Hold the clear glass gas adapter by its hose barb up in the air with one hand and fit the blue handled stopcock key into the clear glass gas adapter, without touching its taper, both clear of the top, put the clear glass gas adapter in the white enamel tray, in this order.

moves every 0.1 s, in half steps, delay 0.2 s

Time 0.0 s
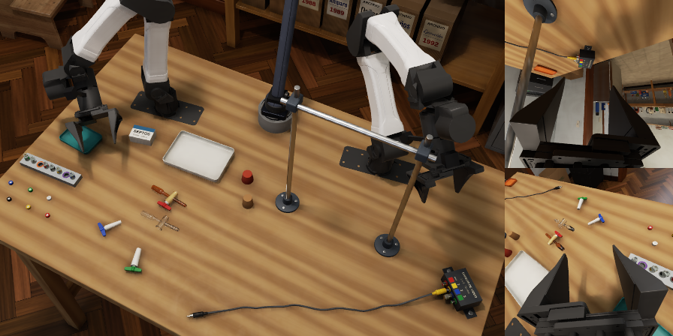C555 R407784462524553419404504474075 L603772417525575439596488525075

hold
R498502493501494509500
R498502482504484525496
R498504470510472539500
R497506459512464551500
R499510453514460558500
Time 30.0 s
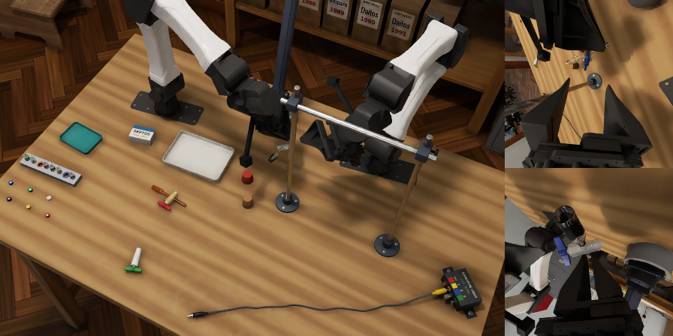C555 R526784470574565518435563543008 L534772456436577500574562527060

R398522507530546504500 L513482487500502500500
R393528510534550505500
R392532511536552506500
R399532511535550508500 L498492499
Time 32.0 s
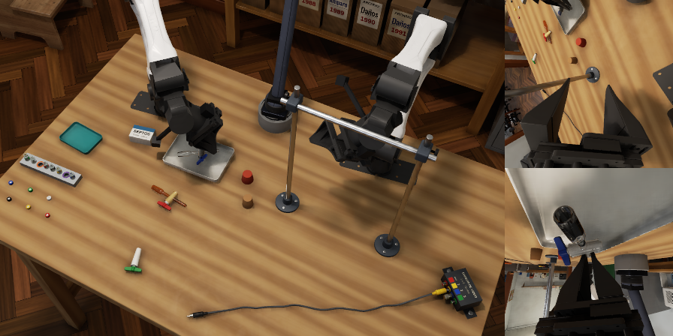C555 R478804473569572494490519598008 L538769453437578500575560527060

hold
R502508505
hold
hold
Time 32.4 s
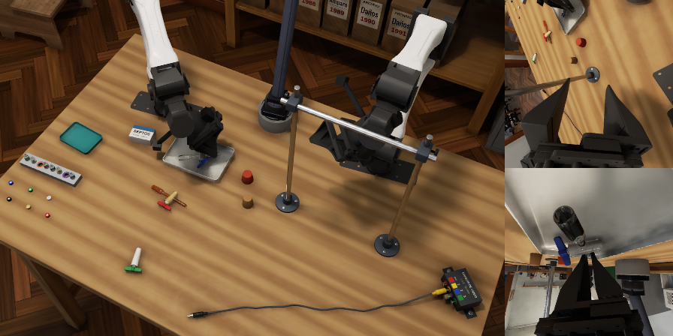C555 R478807473569572493490519598008 L538769453437578500575560527060

R500500500500500500500
hold
hold
hold
R500500500500500500517
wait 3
R501492503503500499500
R503470503
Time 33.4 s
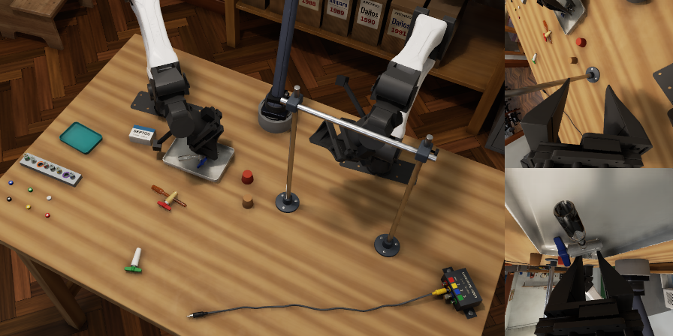C555 R478807473569572493490519598025 L538769453437578500575560527060

R509442505501500496510
R516412503496500494500
R521402512494498492514
R526408522496498488500
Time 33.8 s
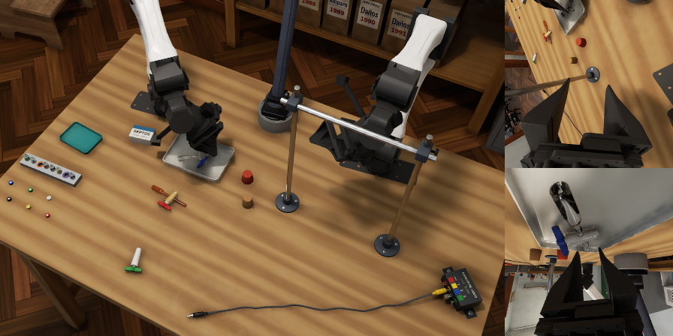C555 R478801474569572494490518598035 L538769453437578500575560527060

R525424526499498489507
R524436523499498491500
R519450517
R511468510499500496500
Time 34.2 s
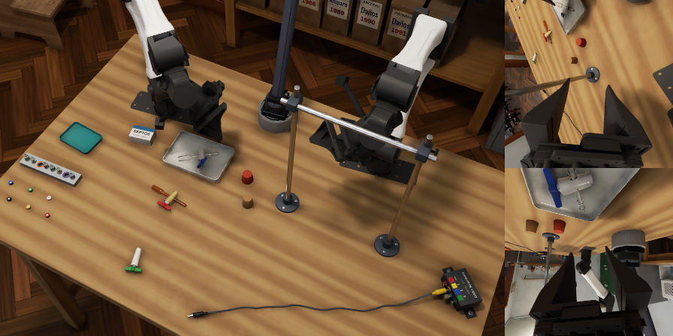C555 R482786477573568493490521597053 L538769453437578500575560527060

hold
hold
hold
hold
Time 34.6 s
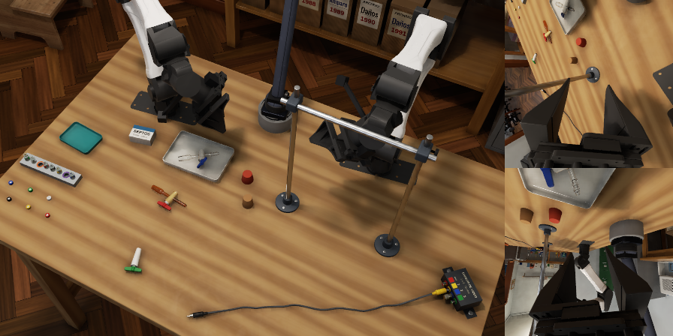C555 R484782479575566493491521597053 L538769453437578500575560527060

hold
hold
hold
hold
